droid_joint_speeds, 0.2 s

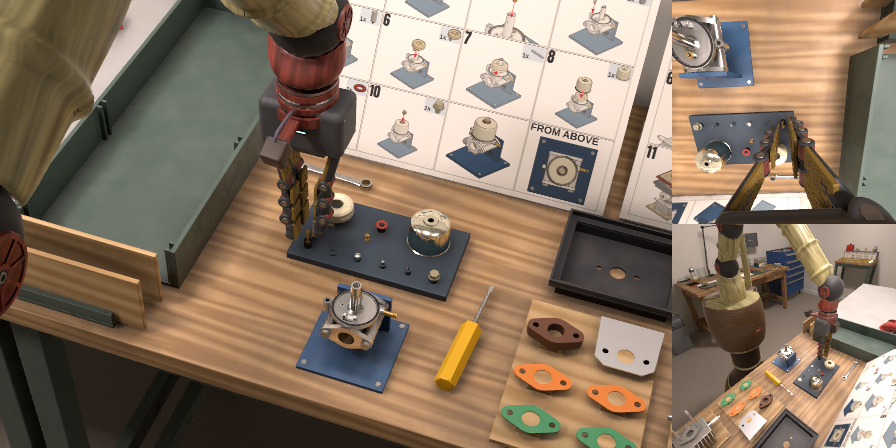R joints 8 32 25 79 0 43 -2, 675 -91 49, 1 -1 -100, 10 100 -1, 14. Torso joints 245. Base. Camera -183 -324 947, 68 16 -71, 25 -97 2

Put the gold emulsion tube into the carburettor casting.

[0.00, 0.04, 0.02, -0.01, 0.00, -0.05, 0.00, 0.89, 0.000, 0.000, 0.000, 0.00]
